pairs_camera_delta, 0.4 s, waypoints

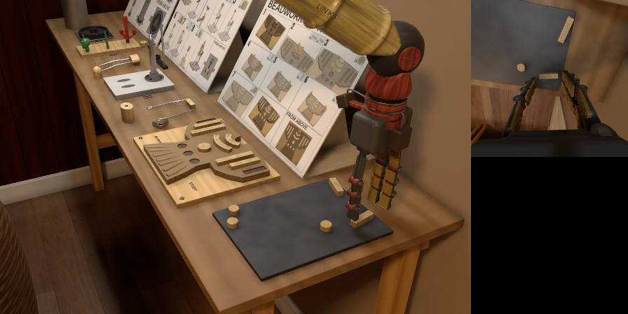R 231 79 886, -1 85 52, 79 -31 53, 58. Camera 579, 0 -86 -52

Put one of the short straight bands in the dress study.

position x=-1 y=+18 z=+8
